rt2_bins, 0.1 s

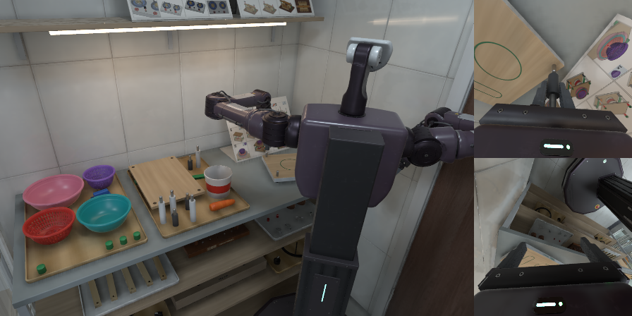R 342 -230 163, 8 41 -91, -98 18 0, 110. L 570 311 106, 31 -12 -94, 38 92 1, 23. Base. Camera -912 124 823, 86 20 -48, 24 -97 2

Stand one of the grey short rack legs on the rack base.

0 128 128 128 128 128 128 0 128 128 128 128 128 128 255 128 128 128
